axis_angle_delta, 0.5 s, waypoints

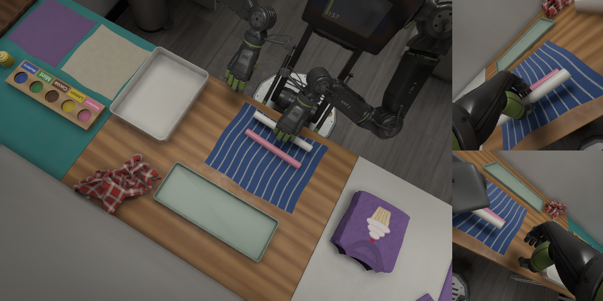R 372 -194 928, 0 3 -100, 100 -2 0, 37, tips 15 21 125, 21 73 125, 4 73 125, -12 73 122, -28 75 109. L 432 -10 871, 2 -1 -100, -99 10 -2, 19, tips 14 -29 124, 21 -63 125, 4 -63 125, -13 -62 122, -28 -60 109. Base. Camera 851 -15 1820, -26 -12 -96, -50 86 3

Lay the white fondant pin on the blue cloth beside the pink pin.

right position: 0.3 -0.4 -0.2; rotation: 0.75 0.66 0.01 0.4; gripper: 3.7; thumb: 0.0 0.0 0.0; index: 0.0 0.0 0.0; middle: 0.0 0.0 0.0; ring: 0.0 0.0 0.0; little: 0.0 0.0 0.0
left position: 0.3 -0.3 -0.1; rotation: 0.80 0.60 0.03 0.4; gripper: 0.3; thumb: 0.1 -2.9 -1.2; index: -0.1 1.7 -0.6; middle: 0.1 0.8 -0.3; ring: 0.1 0.5 -0.2; little: 0.0 0.0 0.0
base: 0.2 -0.2 0.0
